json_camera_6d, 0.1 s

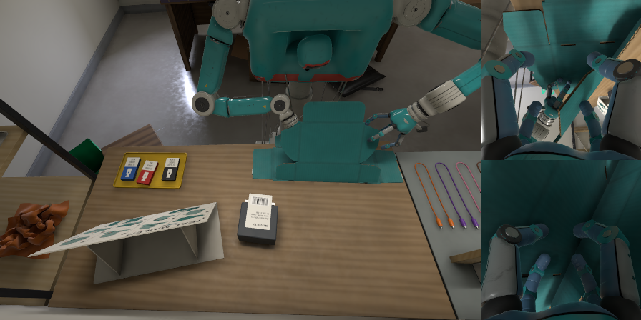R 261 -30 913, 53 82 20, -30 41 -86, 44, tips 0 -29 123, 29 0 123, 0 29 123, -29 0 123. L 476 -85 833, -49 44 75, 53 83 -14, 81, tips 0 47 123, 47 0 123, 0 -47 123, -46 0 123. Base. Camera 810, -7 -52 -85
{"right": {"position": [0.261, -0.030, 0.913], "rotation": [0.791, -0.397, -0.465, -0.302, 0.407, -0.862], "gripper": 0.044, "thumb": [0.000, -0.029, 0.123], "index": [0.029, 0.000, 0.123], "middle": [0.000, 0.029, 0.123], "ring": [-0.029, 0.000, 0.123]}, "left": {"position": [0.476, -0.085, 0.833], "rotation": [0.686, -0.331, 0.648, 0.534, 0.834, -0.139], "gripper": 0.081, "thumb": [0.000, 0.047, 0.123], "index": [0.047, 0.000, 0.123], "middle": [0.000, -0.047, 0.123], "ring": [-0.046, 0.000, 0.123]}, "base": [0.000, 0.000, 0.000]}

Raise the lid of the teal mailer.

{"right": {"position": [0.259, -0.024, 0.922], "rotation": [0.797, -0.386, -0.465, -0.300, 0.416, -0.858], "gripper": 0.052, "thumb": [0.000, -0.037, 0.125], "index": [0.029, 0.000, 0.123], "middle": [0.000, 0.029, 0.123], "ring": [-0.049, 0.000, 0.126]}, "left": {"position": [0.472, -0.080, 0.820], "rotation": [0.645, -0.390, 0.657, 0.572, 0.817, -0.078], "gripper": 0.081, "thumb": [0.000, 0.048, 0.123], "index": [0.047, 0.000, 0.123], "middle": [0.000, -0.047, 0.123], "ring": [-0.045, 0.000, 0.123]}, "base": [0.000, 0.000, 0.000]}
